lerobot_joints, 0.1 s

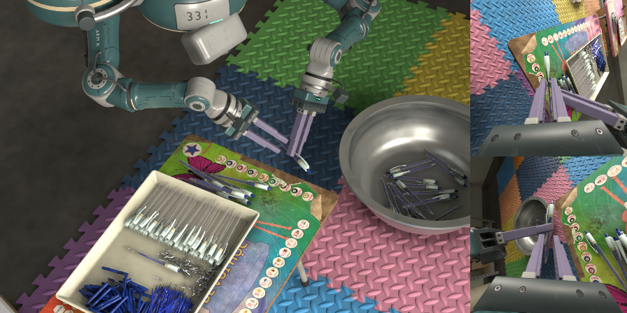R joints 63 17 -69 89 -107 55 51, 392 100 403, 18 69 -70, 27 -72 -64, 17. L joints 35 52 -40 116 -121 62 73, 410 131 388, 50 -46 -74, 26 -73 63, 9. Torso joints 15. Camera 1512 -223 1709, -64 13 -76, 25 97 -5
{"right_j1.pos": 62.7, "right_j2.pos": 17.1, "right_j3.pos": -69.3, "right_j4.pos": 88.6, "right_j5.pos": -107.4, "right_j6.pos": 55.5, "right_j7.pos": 50.9, "right_grip.pos": 21, "left_j1.pos": 35.1, "left_j2.pos": 51.6, "left_j3.pos": -40.3, "left_j4.pos": 115.8, "left_j5.pos": -120.5, "left_j6.pos": 61.5, "left_j7.pos": 73.2, "left_grip.pos": 12, "t1.pos": 14.8}

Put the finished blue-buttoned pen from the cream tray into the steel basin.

{"right_j1.pos": 65.6, "right_j2.pos": 20.7, "right_j3.pos": -66.4, "right_j4.pos": 90.5, "right_j5.pos": -102.6, "right_j6.pos": 59.0, "right_j7.pos": 49.2, "right_grip.pos": 21, "left_j1.pos": 33.7, "left_j2.pos": 54.1, "left_j3.pos": -40.5, "left_j4.pos": 115.0, "left_j5.pos": -119.4, "left_j6.pos": 60.7, "left_j7.pos": 70.0, "left_grip.pos": 8, "t1.pos": 14.8}
